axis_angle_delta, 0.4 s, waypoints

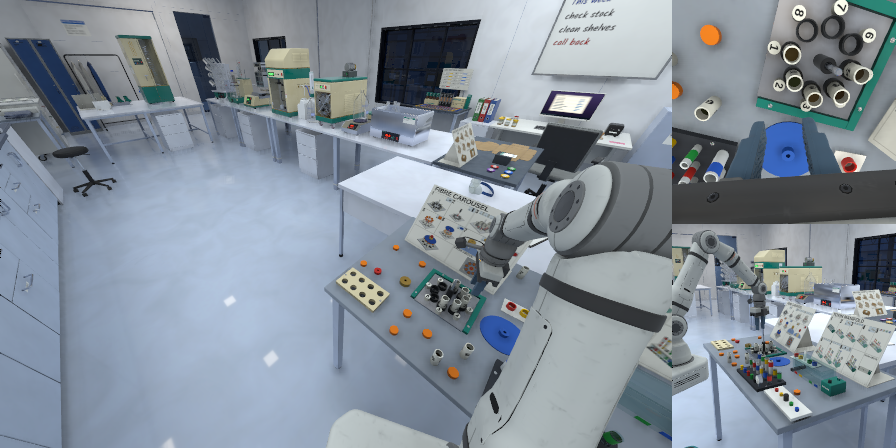R 546 -116 178, 0 0 -100, 99 -14 0, 33. Base. Camera 7 174 746, 77 22 -60, 28 -96 0

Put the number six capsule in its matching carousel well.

position: -13.0 -0.3 -9.6; rotation: -0.01 0.02 1.00 15.0
base: 0.0 0.0 0.0
